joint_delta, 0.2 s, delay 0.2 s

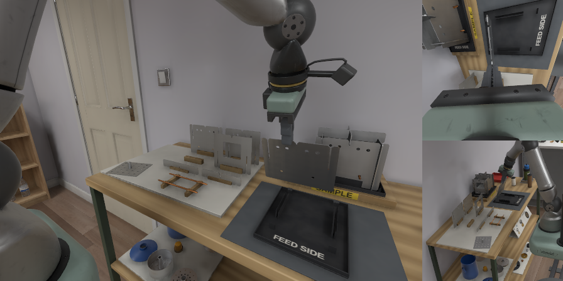R joints 3 19 -43 110 38 46 25, 472 -285 184, 36 -1 -93, -93 3 -36, 2. Torso joints 507. Base. Camera 36 -361 304, 81 52 -29, 54 -84 -2

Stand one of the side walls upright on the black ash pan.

R500530476468499514590498 B500500500
